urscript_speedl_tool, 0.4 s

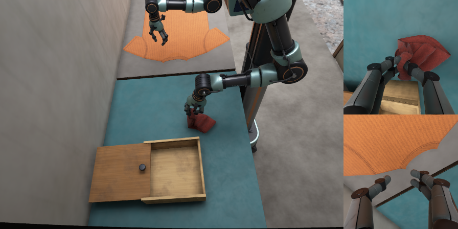R -189 861 1070, 0 100 0, 84 0 -54, 42, tips 0 -30 146, 12 29 147, -12 29 147. L -18 911 566, -25 97 5, 95 26 -19, 0, tips 0 12 146, 12 -4 147, -12 -3 148. Base. Camera 1013, -11 85 52, 99 13 0

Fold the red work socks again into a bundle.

speedl(in_tool([0.000, 0.002, -0.001, 0.00, 0.00, 0.00]), a=5) # right
rq_move(171) # right
set_thumb([0.000, 0.000, 0.000]) # right
set_index([0.000, 0.000, 0.000]) # right
set_middle([0.000, 0.000, 0.000]) # right
speedl(in_tool([-0.015, 0.144, 0.033, 0.40, 0.13, 0.33]), a=5) # left
rq_move(254) # left
set_thumb([0.000, 0.000, 0.000]) # left
set_index([0.000, 0.000, 0.000]) # left
set_middle([0.000, 0.000, 0.000]) # left
set_base([0.000, 0.000, 0.000])
